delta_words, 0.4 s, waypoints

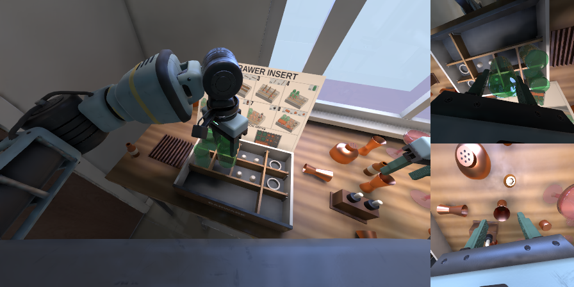R 526 370 185, 0 100 0, 98 1 -19, 64. L 30 335 253, 9 99 -3, -66 9 74, 55. Base. Head 0 52. Camera 493, 0 79 62, 100 0 0

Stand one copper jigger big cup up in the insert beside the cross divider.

R left 1 tipaway 0 L right 2 down 14 away 3 tipaway 1 cw 1 tipleft 5 close 10 B500500500
